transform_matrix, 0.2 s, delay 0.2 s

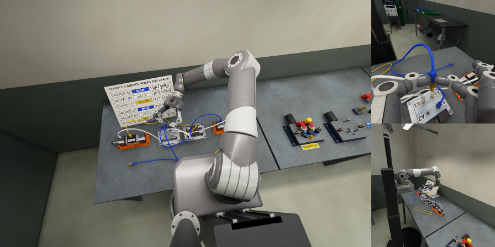R 420 210 199, -79 46 -40, 47 88 6, 6, tips 0 -16 157, 30 95 177, 0 13 160, -30 94 176. Base. Head -7 62. Camera 4 149 981, 47 -6 -88, -13 -99 0
matrix: -0.385 0.472 -0.793 0.420 0.140 0.879 0.455 0.210 0.912 0.065 -0.404 0.199; gripper: 0.006; thumb: 0.000 -0.016 0.157; index: 0.030 0.095 0.177; middle: 0.000 0.013 0.160; ring: -0.030 0.094 0.176
base: 0.000 0.000 0.000
head: -0.128 1.082

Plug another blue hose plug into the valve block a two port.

matrix: -0.241 0.719 -0.652 0.445 0.142 0.691 0.709 0.204 0.960 0.078 -0.268 0.126; gripper: 0.000; thumb: 0.000 -0.003 0.149; index: 0.030 0.094 0.177; middle: 0.000 -0.007 0.149
head: -0.130 1.081
